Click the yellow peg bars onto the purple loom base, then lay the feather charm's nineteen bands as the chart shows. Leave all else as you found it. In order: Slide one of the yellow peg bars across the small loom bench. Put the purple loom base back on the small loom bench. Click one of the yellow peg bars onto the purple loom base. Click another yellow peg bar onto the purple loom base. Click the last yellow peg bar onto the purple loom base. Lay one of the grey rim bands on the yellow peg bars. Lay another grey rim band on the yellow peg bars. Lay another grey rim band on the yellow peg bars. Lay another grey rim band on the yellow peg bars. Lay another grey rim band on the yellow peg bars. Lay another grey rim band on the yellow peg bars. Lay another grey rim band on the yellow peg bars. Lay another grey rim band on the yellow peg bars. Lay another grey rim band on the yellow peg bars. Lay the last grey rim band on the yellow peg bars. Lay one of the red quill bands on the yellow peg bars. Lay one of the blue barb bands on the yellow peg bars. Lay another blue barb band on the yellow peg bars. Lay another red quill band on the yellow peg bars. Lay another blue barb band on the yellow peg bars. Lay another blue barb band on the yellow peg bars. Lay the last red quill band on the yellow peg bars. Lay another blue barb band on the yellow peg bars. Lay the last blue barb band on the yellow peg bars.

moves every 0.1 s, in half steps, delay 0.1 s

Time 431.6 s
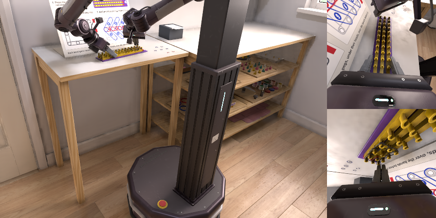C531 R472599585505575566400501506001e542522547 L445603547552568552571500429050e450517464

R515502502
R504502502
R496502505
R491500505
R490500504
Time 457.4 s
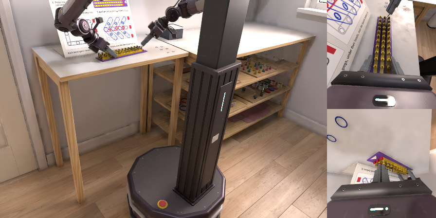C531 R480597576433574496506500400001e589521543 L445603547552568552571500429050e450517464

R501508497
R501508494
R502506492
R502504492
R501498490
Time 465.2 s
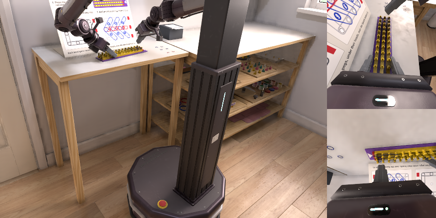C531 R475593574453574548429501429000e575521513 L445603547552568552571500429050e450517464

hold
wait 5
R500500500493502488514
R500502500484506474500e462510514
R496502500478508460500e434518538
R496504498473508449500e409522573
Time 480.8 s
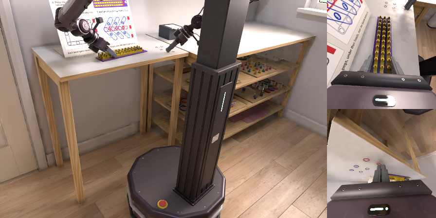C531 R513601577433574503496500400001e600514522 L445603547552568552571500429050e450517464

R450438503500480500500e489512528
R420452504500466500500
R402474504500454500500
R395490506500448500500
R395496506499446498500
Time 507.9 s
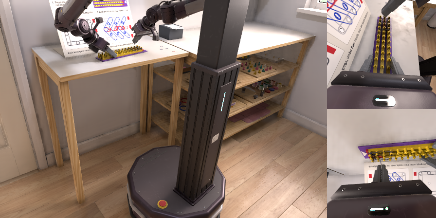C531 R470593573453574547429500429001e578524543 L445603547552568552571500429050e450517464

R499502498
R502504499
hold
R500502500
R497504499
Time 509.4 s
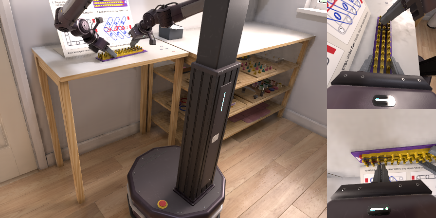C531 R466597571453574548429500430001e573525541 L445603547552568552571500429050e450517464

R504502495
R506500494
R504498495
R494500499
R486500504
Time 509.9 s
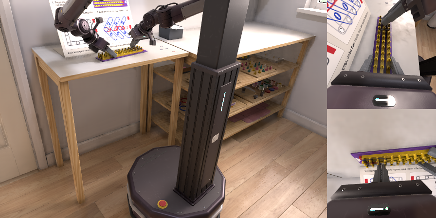C531 R467597569453574548429500430001e573525540 L445603547552568552571500429050e450517464

hold
hold
hold
R500500500e499498510
Re497498533
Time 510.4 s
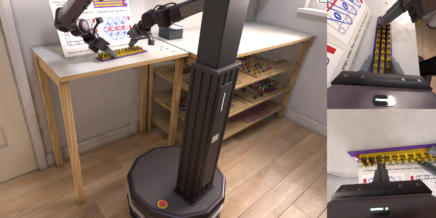C531 R465597570453574548429500430001e572525541 L445603547552568552571500429050e450517464

Re495494553
Re493492561
Re488490561
Re487488560
Re484484557
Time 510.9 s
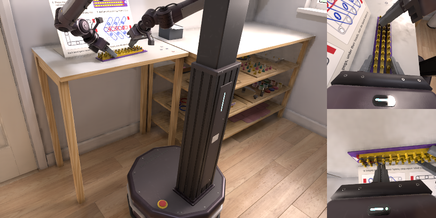C531 R465597570453574548429500430001e570522557 L445603547552568552571500429050e450517464

R499502503e484484547
R498504508e491492527
R499504510
R501500513
R502494515500504500500
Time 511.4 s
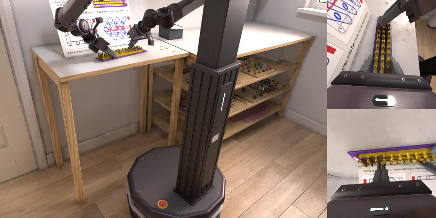C531 R465598572453574548429500430001e568520564 L445603547552568552571500429050e450517463

R505496511500518500500
R507498507500530500500
R508500505500536500500
R508500505500538500500
R508498505500538500500
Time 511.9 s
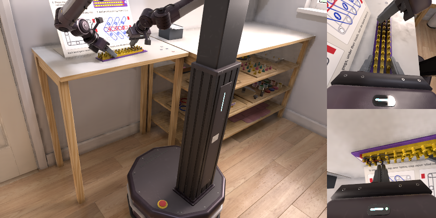C531 R467597574465574557415500448001e561522558 L445603547552568552571500429050e450517463

R509498506502538499500e450502477
R510500505502538499500e449498478
R509500504500536500500
R510500501499536498500
R512500500501538497500e447494479
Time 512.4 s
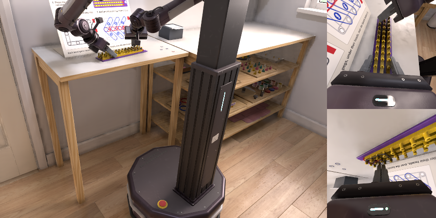C531 R469597575487574565402500481001e548522551 L445603547552568552571500429050e450517464

R510500501502536499500e448490480
R508498502500532500500
R507498503500518500500
R504498510
R505498516
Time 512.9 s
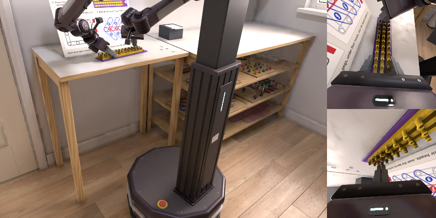C531 R471597575504574567400500506001e539521547 L445603547552568552571500429050e450517464

R505498520
R505500523
R504500521
R505500520
R504502518
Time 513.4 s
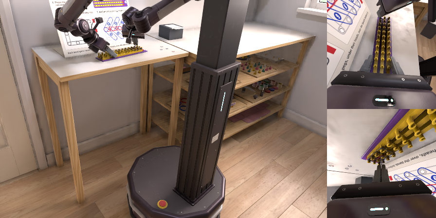C531 R471596580504575567400500506001e541521550 L445603547552568552571500429050e450517464

R503504512
R500506504
R498506497
R495506496
R493504500
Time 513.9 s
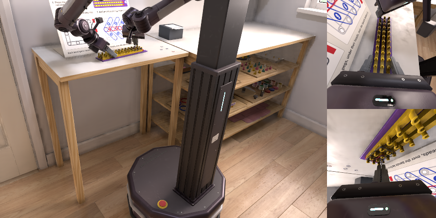C531 R471597581504574567400500506001e540521548 L445603547552568552571500429050e450517464

R492500503
R492498503
R492496503
R489498505
R484498505
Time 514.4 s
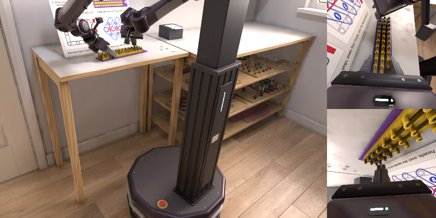C531 R469597580504574567400500506001e538520548 L445603547552568552571500429050e450517464

R484498508
R486500508
R493506507
R499510506
R509506504
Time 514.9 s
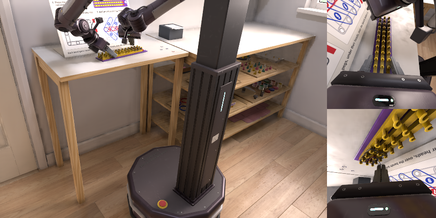C531 R467598581505574567400501507001e536520547 L445603547552568552571500429050e450517464

R515502502
R511500503
hold
hold
hold
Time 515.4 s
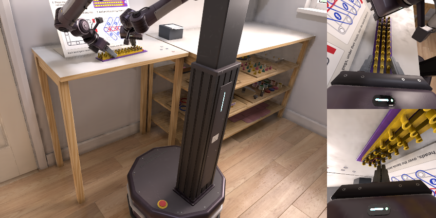C531 R469599581504574567400500506001e538520547 L445603547552568552571500429050e450517464

hold
hold
hold
R500500504500500500500
R500500504500500500507
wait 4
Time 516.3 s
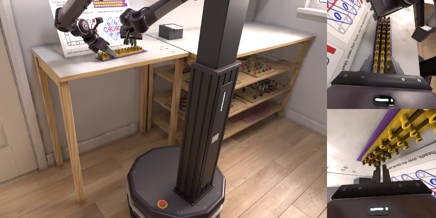C531 R469599581505575566400500507006e538520547 L445603547552568552571500429050e450517464

R502498503
R502494503500500500507
R501486502
R500476504
R499476498491490496500
R499484487477474489500
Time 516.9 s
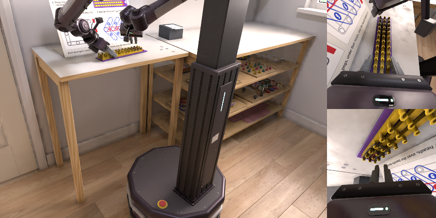C531 R468594581503577564400501504013e540520550 L445603547552568552571500429050e450517464

R499494479465464482500
R498498478461460479500
R499500479462458476500
R501502478464456473500
R502504480468456471500
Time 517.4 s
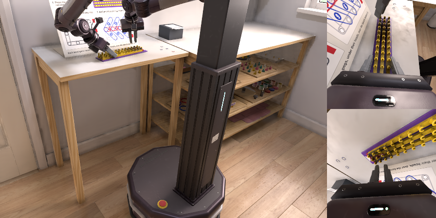C531 R468594575503594535409517463013e550523551 L445603547552568552571500429050e450517464

R504504479469456470500
R505506481474462469500
R503510486480470475500
R502512492489480486500
R501512497
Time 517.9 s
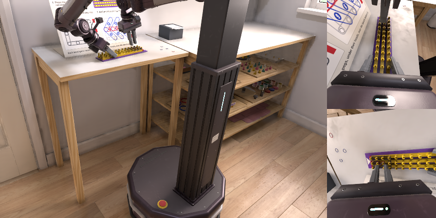C531 R469596571517597518431525432013e545522549 L445603547552568552571500429050e450517464

R500508500499498498500
hold
hold
R500500500500502500497
hold
hold
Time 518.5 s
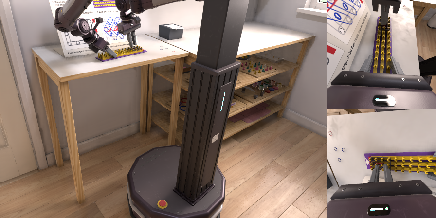C531 R469597571518597518431525432013e544522548 L445603547552568552571500429050e450517464

hold
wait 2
R503502501
R503504501
R501506502
R500506500
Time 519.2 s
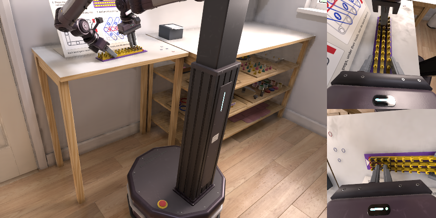C531 R469598571518597518431525432010e544522548 L445603547552568552571500429050e450517464

R498504497
R495502496498500504500
R496502498488500512500
R499502498481500519500
R499504498479500523500
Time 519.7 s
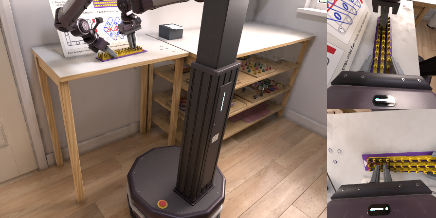C531 R468599571511599510430515430010e546523544 L445603547552568552571500429050e450517463

R500504500479500523500
R500504500
R500506500498500504500
R501508502
R501510502
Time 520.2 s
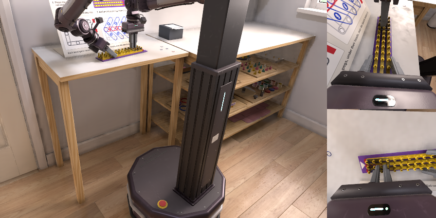C531 R468600571500600500429500430010e549524537 L445603547552568552571500429050e450517464

R500508500
R502508499
R503508501
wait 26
R502502499
R502498499
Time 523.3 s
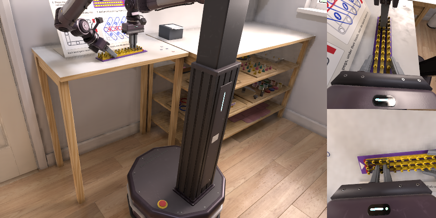C531 R468601571500600501429500430010e549524537 L445603547552568552571500429050e450517464

R500496500
R500494500
R500492500
R500492500
R500490500
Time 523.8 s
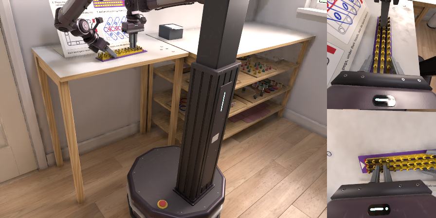C531 R469599571500600501429501430010e549524537 L445603547552568552571500429050e450517464

R500486500
R500482500
R503482501
R501488502e507502507
Re507502512
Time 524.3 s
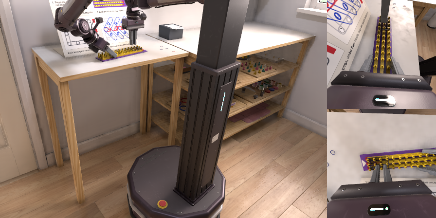C531 R468595571500600501429501430010e551524538 L445603547552568552571500429050e450517464

Re507500512
R501500502498500501500e506500513
Re503500512
R500500500
R504500502499496503503e508500509
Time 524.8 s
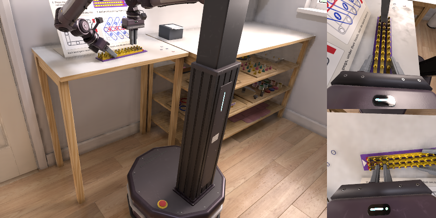C531 R469595571500600500429500430010e552524541 L445603547552568552571500429050e450517464

R518500510500490512500
R538502519502482522500
R557502528503472536500
R571500539504466545500e591498453
R576500540505464546500e579492461
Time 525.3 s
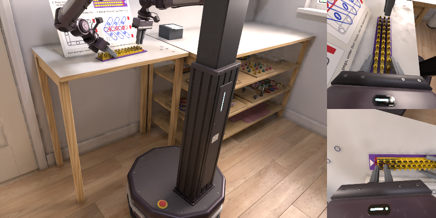C531 R480595577475597500447486416013e570525534 L445603547552568552571500429050e450517464

R575500538505462546500e565490476
R574498536505462546500
R572498533504464545500
R565502528504466540500
R551510522504474533496
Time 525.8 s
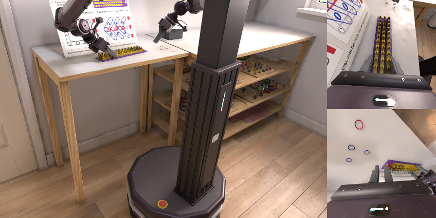C531 R500595586439578489487477404013e586522535 L445603547552568552571500429050e450517464

R530522514501486521500
R510528505500494507500
R501524502501498502500
R499516498
hold
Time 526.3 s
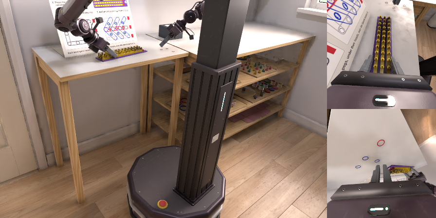C531 R505601588432572485496477403008e587522540 L445603547552568552571500429050e450517464

hold
hold
hold
hold
R499500498
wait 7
R497506499
R496510498
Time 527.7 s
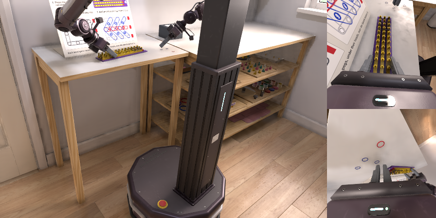C531 R505601588432572486496477403008e587522540 L445603547552568552571500429050e450517464

R496510498
R498508501
R499506503507500500500
R500504504516500499500
R500504500522500498500
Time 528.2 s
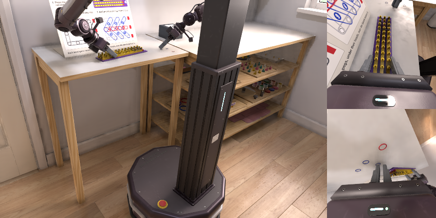C531 R504604589432573488496480402008e587522539 L445603547552568552571500429050e450517464

R500504500525500499500
R499502498522500498500
R499502498518500498500
hold
R500500500503500501500
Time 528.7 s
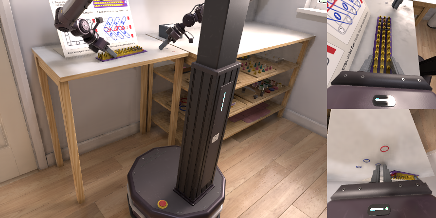C531 R504604589433575502496500400008e590520532 L445603547552568552571500429050e450517464

hold
R500500500500500500497
hold
hold
hold
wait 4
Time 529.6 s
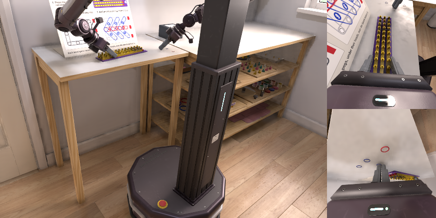C531 R504604589433574502496500400001e590520532 L445603547552568552571500429050e450517464

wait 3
Re517494516
Re532488532
Re535484537
R499498498e532484537
R499486498e528484527
